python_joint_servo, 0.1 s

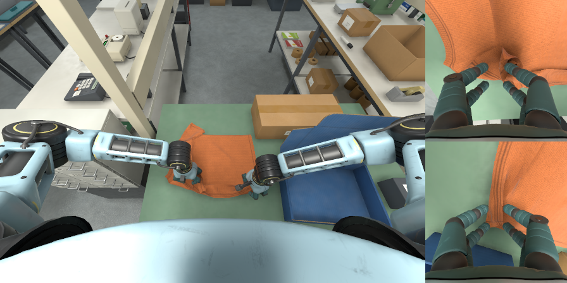R joints 76 46 -128 125 -130 60 -109, 277 -163 43, 0 -1 -100, 92 39 0, 24, tips 18 -20 131, 19 20 131, -19 20 131, -19 -20 131. L joints 66 37 -109 116 -124 71 -7, 312 98 56, 0 0 -100, -10 -100 0, 26, tips 19 21 131, 19 -21 131, -19 -21 131, -19 21 131. Torso joints 811. Base. Head 0 60. Camera 120 0 694, 50 0 -87, 0 -100 0
right.servo_j([1.327, 0.795, -2.228, 2.175, -2.273, 1.048, -1.899])
right.gripper.move(0.024)
right.move_thumb(0.018, -0.020, 0.131)
right.move_index(0.019, 0.020, 0.131)
right.move_middle(-0.019, 0.020, 0.131)
right.move_ring(-0.019, -0.020, 0.131)
left.servo_j([1.144, 0.643, -1.905, 2.028, -2.171, 1.234, -0.116])
left.gripper.move(0.026)
left.move_thumb(0.019, 0.021, 0.131)
left.move_index(0.019, -0.021, 0.131)
left.move_middle(-0.019, -0.021, 0.131)
left.move_ring(-0.019, 0.021, 0.131)
torso.move(0.811)
base.move(0.000, 0.000, 0.000)
head.move(0.000, 1.050)

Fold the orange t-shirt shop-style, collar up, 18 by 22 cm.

right.servo_j([1.323, 0.793, -2.235, 2.168, -2.281, 1.031, -1.923])
left.servo_j([1.117, 0.635, -1.891, 2.001, -2.182, 1.232, -0.035])
head.move(-0.002, 1.049)
